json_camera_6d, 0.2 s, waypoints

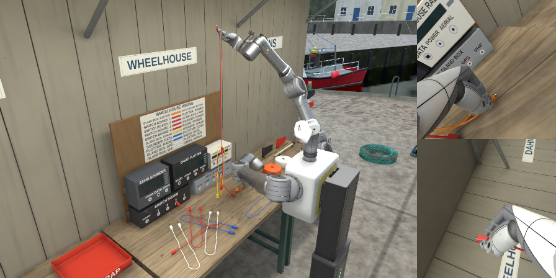R 59 -599 1609, -90 -44 -7, 11 -38 92, 1, tips 17 39 133, 17 63 135, 7 49 68, -11 46 60. L 257 336 2144, -3 94 34, 70 26 -66, 0, tips 17 -42 134, 19 -54 134, 7 -47 72, -11 -45 64. Base. Camera 1168, -3 -92 -38
{"right": {"position": [0.059, -0.599, 1.609], "rotation": [0.431, -0.812, -0.393, 0.113, -0.384, 0.916], "gripper": 0.001, "thumb": [0.017, 0.039, 0.133], "index": [0.017, 0.063, 0.135], "middle": [0.007, 0.049, 0.068], "ring": [-0.011, 0.046, 0.060]}, "left": {"position": [0.257, 0.336, 2.144], "rotation": [0.713, -0.218, 0.666, 0.701, 0.260, -0.665], "gripper": 0.000, "thumb": [0.017, -0.042, 0.134], "index": [0.019, -0.054, 0.134], "middle": [0.007, -0.047, 0.072], "ring": [-0.011, -0.045, 0.064]}, "base": [0.000, 0.000, 0.000]}

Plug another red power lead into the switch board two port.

{"right": {"position": [0.058, -0.599, 1.610], "rotation": [0.431, -0.813, -0.393, 0.113, -0.383, 0.917], "gripper": 0.000, "thumb": [0.019, 0.074, 0.116], "index": [0.025, 0.026, 0.113], "middle": [0.007, 0.048, 0.068], "ring": [-0.011, 0.046, 0.060]}, "left": {"position": [0.258, 0.341, 2.145], "rotation": [0.713, -0.216, 0.666, 0.700, 0.255, -0.667], "gripper": 0.000, "thumb": [0.018, -0.047, 0.133], "index": [0.019, -0.054, 0.135], "middle": [0.007, -0.047, 0.073], "ring": [-0.011, -0.045, 0.065]}, "base": [0.000, 0.000, 0.000]}
